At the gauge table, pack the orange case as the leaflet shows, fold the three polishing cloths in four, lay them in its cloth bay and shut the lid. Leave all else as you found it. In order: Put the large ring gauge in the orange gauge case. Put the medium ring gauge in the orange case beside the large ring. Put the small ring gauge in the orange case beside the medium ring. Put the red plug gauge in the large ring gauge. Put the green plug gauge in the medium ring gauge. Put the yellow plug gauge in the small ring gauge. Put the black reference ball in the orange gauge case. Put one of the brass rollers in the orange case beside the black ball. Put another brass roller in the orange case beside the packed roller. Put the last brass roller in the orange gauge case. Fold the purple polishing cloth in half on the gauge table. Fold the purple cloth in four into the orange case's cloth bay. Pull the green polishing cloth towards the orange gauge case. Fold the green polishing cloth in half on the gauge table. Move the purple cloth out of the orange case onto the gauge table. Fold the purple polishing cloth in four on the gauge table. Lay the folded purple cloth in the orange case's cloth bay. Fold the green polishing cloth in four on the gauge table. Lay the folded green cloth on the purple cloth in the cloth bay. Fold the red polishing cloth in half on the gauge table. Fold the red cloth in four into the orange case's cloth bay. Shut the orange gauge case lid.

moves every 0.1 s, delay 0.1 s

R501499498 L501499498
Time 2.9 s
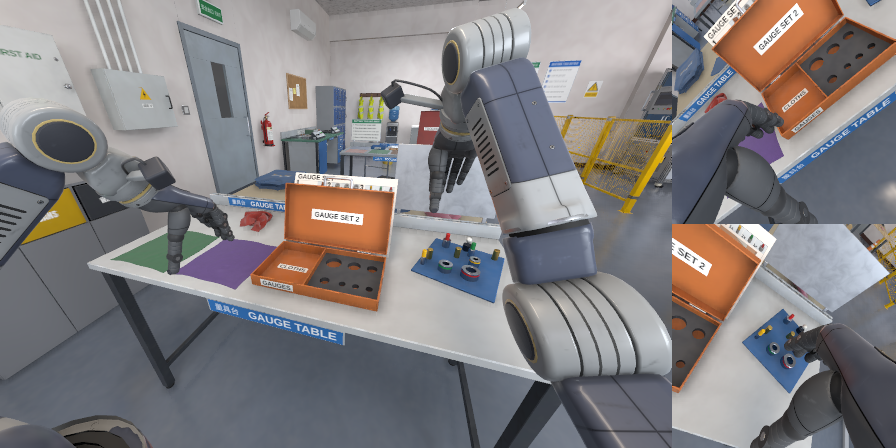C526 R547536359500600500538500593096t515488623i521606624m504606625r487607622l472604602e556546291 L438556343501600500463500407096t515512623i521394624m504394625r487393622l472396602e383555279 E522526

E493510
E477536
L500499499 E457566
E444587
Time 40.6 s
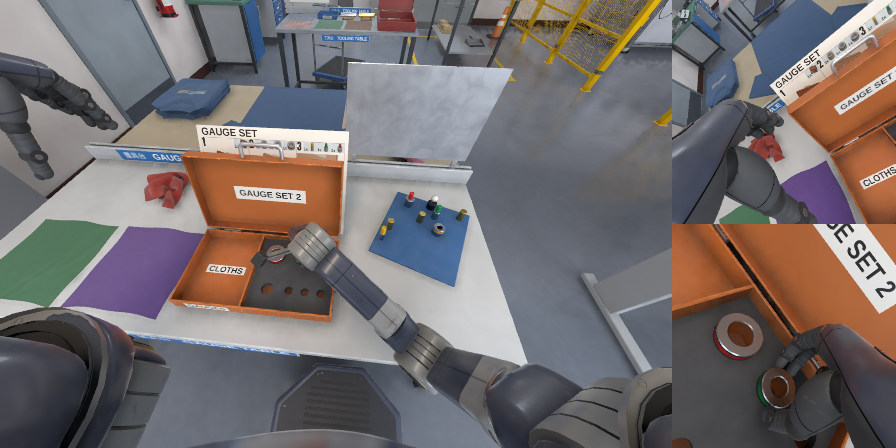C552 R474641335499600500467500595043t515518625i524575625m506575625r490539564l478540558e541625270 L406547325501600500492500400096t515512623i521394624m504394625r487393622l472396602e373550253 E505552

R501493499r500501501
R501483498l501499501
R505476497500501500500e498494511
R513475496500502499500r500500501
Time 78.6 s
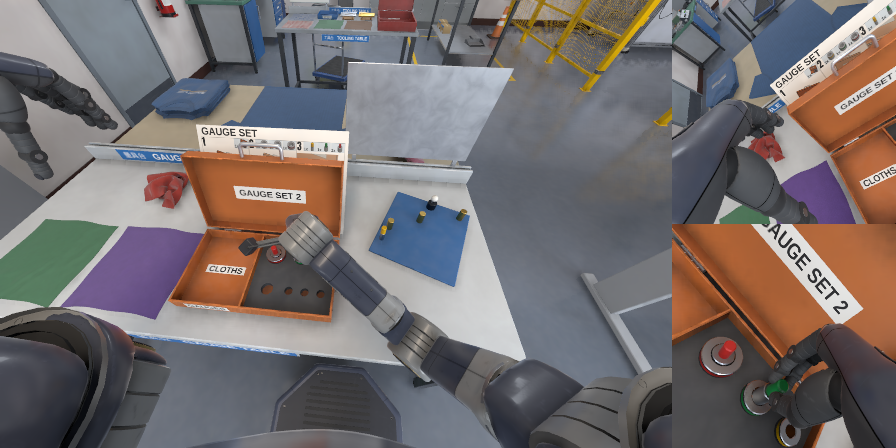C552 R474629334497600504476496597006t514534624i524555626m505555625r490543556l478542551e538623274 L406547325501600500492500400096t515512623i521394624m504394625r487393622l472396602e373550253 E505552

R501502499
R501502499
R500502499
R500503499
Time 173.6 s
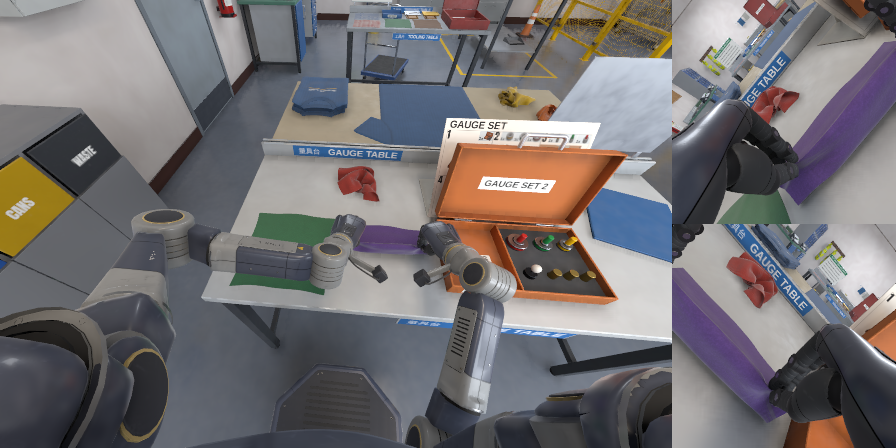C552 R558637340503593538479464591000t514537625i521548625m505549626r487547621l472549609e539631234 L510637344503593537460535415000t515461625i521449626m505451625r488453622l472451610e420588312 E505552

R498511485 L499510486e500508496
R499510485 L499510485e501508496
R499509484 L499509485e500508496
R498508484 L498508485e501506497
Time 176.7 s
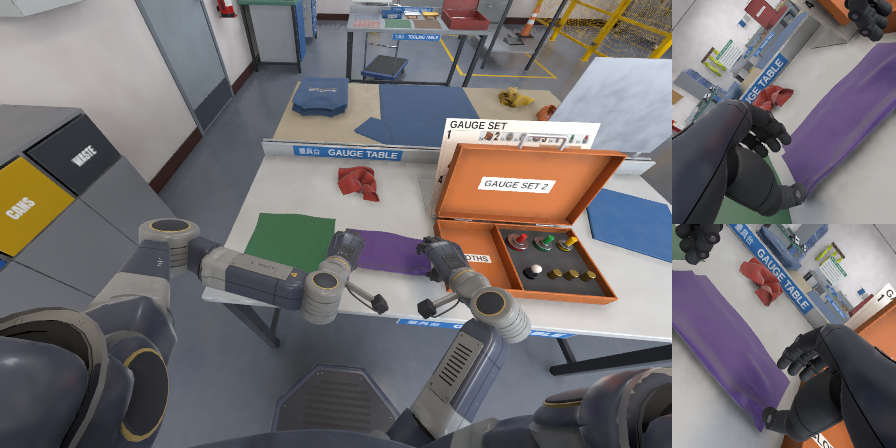C552 R556633326503593537477465591045t515517624i521577626m504577625r488578622l473580609e520625230 L508633330504593537460535415045t515483625i521423626m504423626r487423621l472421609e419591310 E505552

R503482503497494500500 L489482503497501500500
R504483505496493500500 L485483505496502500500
R506485506495492500500 L483484506496502500500
R507488506493490500500 L480486507495502500500e472480492
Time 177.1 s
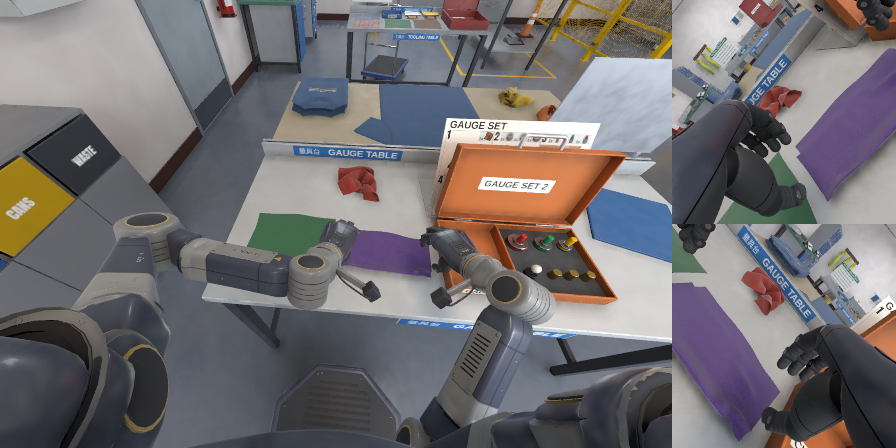C552 R558626327501594533470469590046t515517624i521577626m504577625r488578622l473580609e538631234 L504626331505594533459532415045t515483625i521423626m504423626r487423621l472421609e413587309 E505552

R507489507493489500500 L478487508495503500500e469478488
R507489510493488500500e581481522 L475488510494503500500e466478482
R508489512492486499500 L471490511493503500500e466476479
R509491512492486499500 L471491512493503500500e468474478
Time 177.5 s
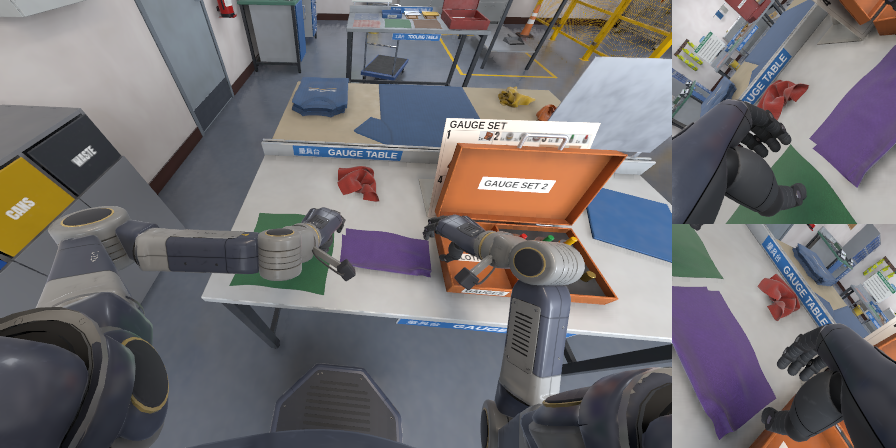C552 R560621330497597522455479587046t515517624i521577626m504578625r488578622l473580609e576628241 L494620335506597525455525414045t515483625i521423626m504423626r487423621l472421609e399577304 E505552

R508493512492487500500 L473493512493503499500
R506496510494490500500 L478496509494503499500
R505497507496493500500 L484497507496502500500
R503499503498495500500 L491498503
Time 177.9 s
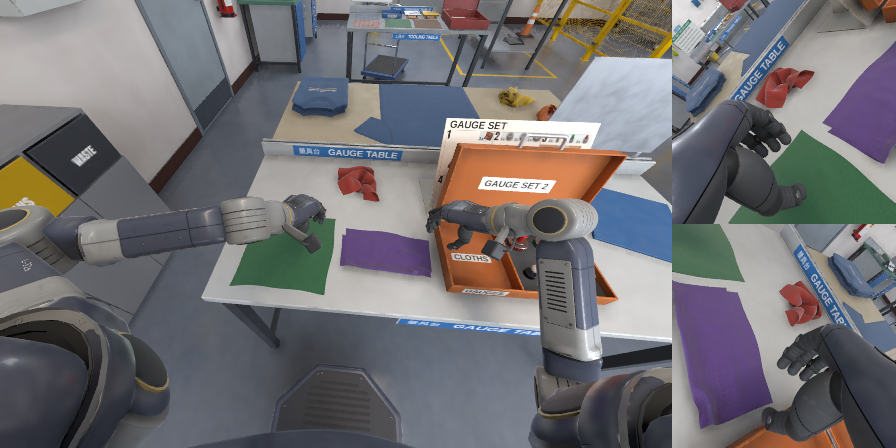C552 R564619335495599509439490579046t515517624i521577626m504578625r488578622l473580609e594618252 L482617340507599514451516414045t515483625i521423626m504423626r487423621l472421609e388568294 E505552

hold
hold
R500499499 L500500499
hold
hold
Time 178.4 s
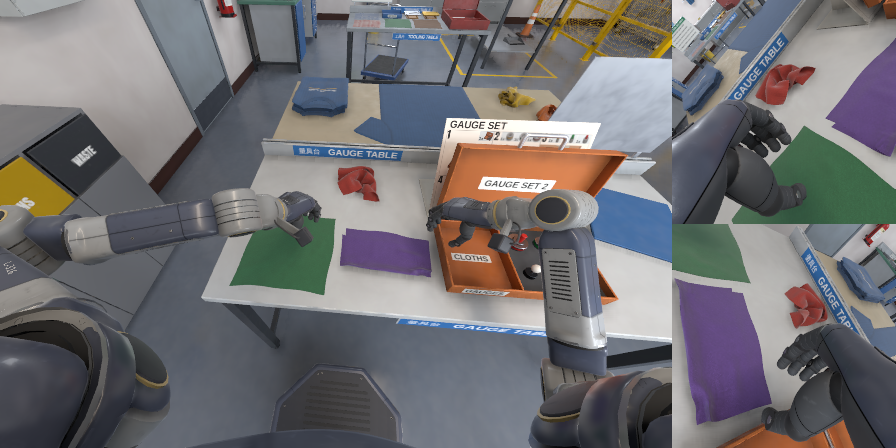C552 R564618336494600507436491576046t515517624i521577626m504578625r488578622l473580609e596616254 L480617341507599513450515414045t515483625i521423626m504423626r487423621l472421609e386566292 E505552

L500501499
hold
hold
R493500500499496499500t500498500i500502500m500502500r500502500l500502500
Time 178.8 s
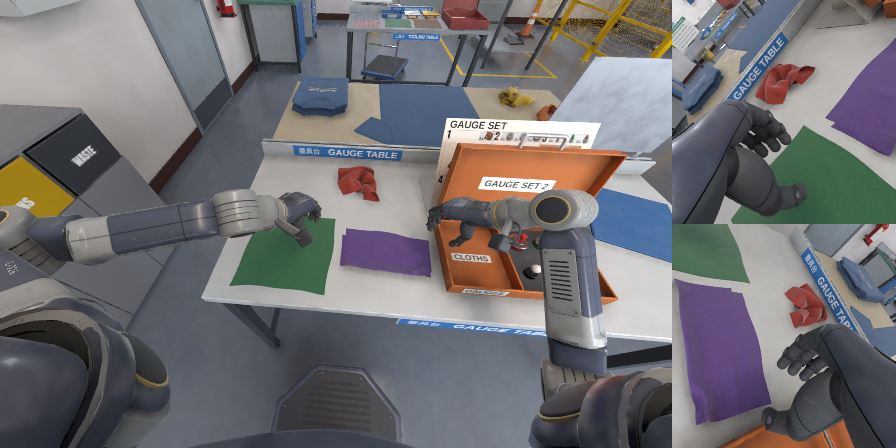C552 R564618336494600507436491576046t515517624i521577626m504578625r488578622l473580609e596616254 L480617341507599513450515414045t515483625i521423626m504423626r487423621l472421609e386566292 E505552

R485501502499491498500t500495500i500505500m500505500r500505500l500505500
R479502504499486498500t500495500r500505500
R475503504499483498500
R474505504498483498500
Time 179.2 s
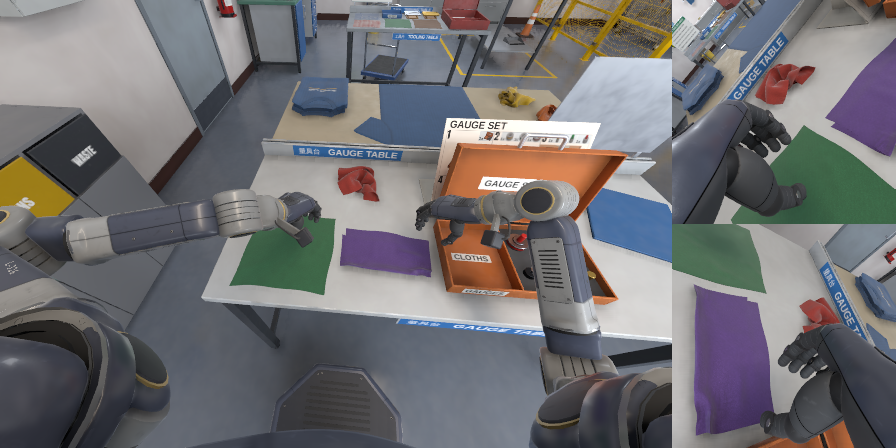C552 R557619338496600504424494565054t515512624i521581626m504582625r488582622l473584609e597614259 L480617341507599513451515414045t515483625i521423626m504423626r487423621l472421609e386566292 E505552

R476507503498484498500i500501500
R478510503499485498500
R480511503500486498500
R481512503500487499500
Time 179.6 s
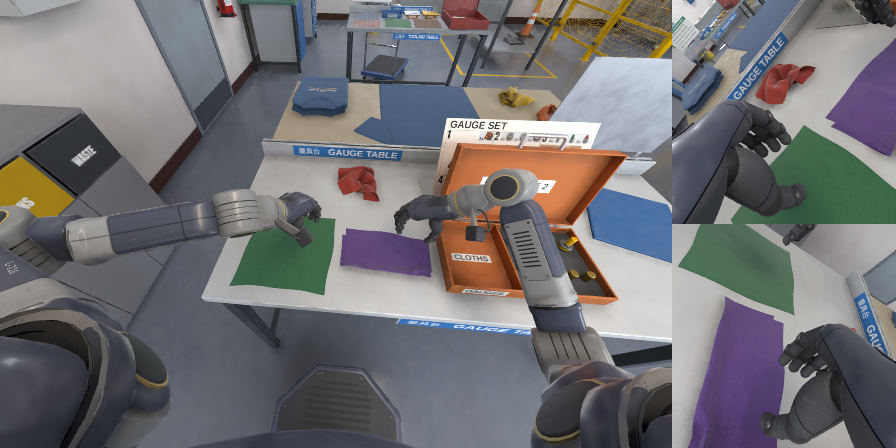C552 R546624340499600501409499542056t515511624i521582626m504582625r488583622l473585609e596610269 L480617341507599513451515414045t515483625i521423626m504423626r487423621l472421609e386566292 E505552

R482513502499488499500
R485514502499490499500
R487515502500491500500e497498508
R488518501500491500500
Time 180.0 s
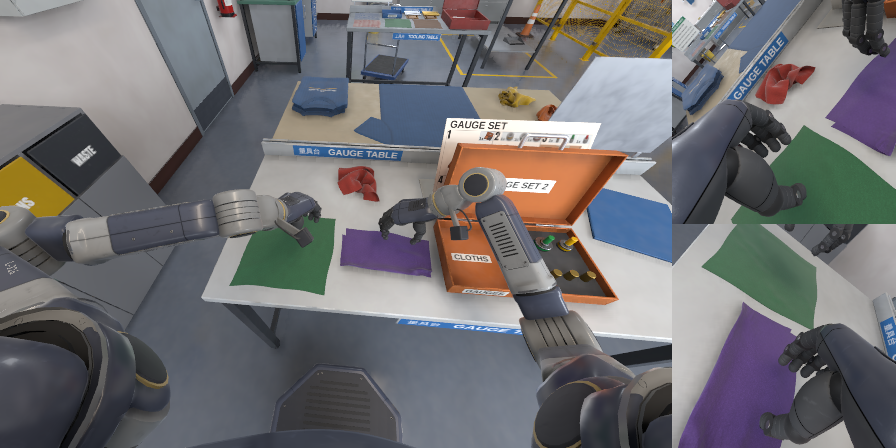C552 R540629341500600500404500528056t515511624i521582626m504582625r488583622l473585609e594609273 L480617341507599513451515414045t515483625i521423626m504423626r487423621l472421609e386566292 E505552

R490521501500492500500
R491524500500494500500
R494524500501495500500
R496519499
